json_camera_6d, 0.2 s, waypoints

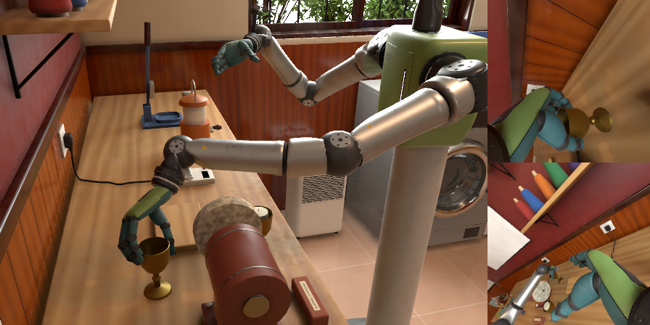R -22 -294 1254, 14 62 -77, -99 11 -9, 96, tips 15 -12 123, 21 106 124, 4 106 125, -13 107 122, -28 104 102. L -193 188 881, 21 97 -7, 91 -17 37, 56, tips 15 -1 125, 21 -73 125, 4 -72 126, -12 -69 122, -28 -70 109. Camera 642, 0 -90 -43
{"right": {"position": [-0.022, -0.294, 1.254], "rotation": [-0.033, -0.773, -0.633, -0.990, 0.114, -0.087], "gripper": 0.096, "thumb": [0.015, -0.012, 0.123], "index": [0.021, 0.106, 0.124], "middle": [0.004, 0.106, 0.125], "ring": [-0.013, 0.107, 0.122], "little": [-0.028, 0.104, 0.102]}, "left": {"position": [-0.193, 0.188, 0.881], "rotation": [-0.351, 0.146, 0.925, 0.912, -0.173, 0.373], "gripper": 0.056, "thumb": [0.015, -0.001, 0.125], "index": [0.021, -0.073, 0.125], "middle": [0.004, -0.072, 0.126], "ring": [-0.012, -0.069, 0.122], "little": [-0.028, -0.070, 0.109]}}

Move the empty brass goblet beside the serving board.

{"right": {"position": [-0.022, -0.294, 1.254], "rotation": [-0.033, -0.773, -0.633, -0.990, 0.114, -0.087], "gripper": 0.096, "thumb": [0.015, -0.012, 0.123], "index": [0.021, 0.106, 0.124], "middle": [0.004, 0.106, 0.125], "ring": [-0.013, 0.107, 0.122], "little": [-0.028, 0.104, 0.102]}, "left": {"position": [-0.190, 0.167, 0.889], "rotation": [-0.337, 0.143, 0.930, 0.919, -0.166, 0.358], "gripper": 0.041, "thumb": [0.015, -0.015, 0.125], "index": [0.021, -0.067, 0.124], "middle": [0.004, -0.068, 0.124], "ring": [-0.012, -0.066, 0.121], "little": [-0.028, -0.070, 0.109]}}
